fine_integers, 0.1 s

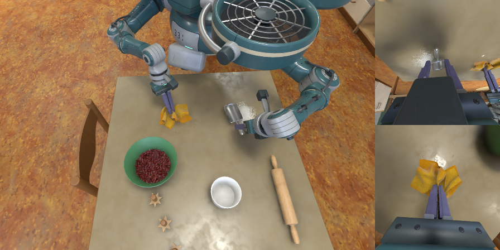R 294 72 600, 8 31 -95, 97 -26 0, 3. L 191 332 647, -27 -41 -87, 83 -56 0, 36. Camera 580 422 1249, -37 -34 -86, -67 74 0
29378,7222,60032,-23171,-17789,-3783,254,19111,33207,64728,24903,13244,-6598,3591

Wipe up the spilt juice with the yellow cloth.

30248,3124,59736,-23263,-17829,-3652,0,19082,33045,64678,24896,13237,-6606,3591
